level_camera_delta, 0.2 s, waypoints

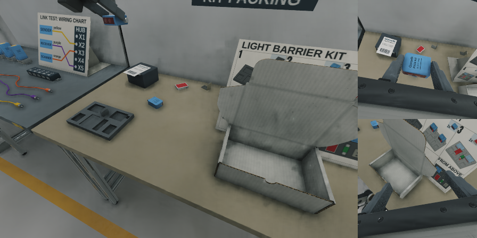R 373 125 134, -22 67 71, 85 -21 47, 110. L -182 62 493, 45 60 66, 85 -6 -52, 55. Base. Head 10 42. Camera 396, 0 67 74, 100 0 0

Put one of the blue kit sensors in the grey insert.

R500500500500500500500 L500499500500500500490 B500500521
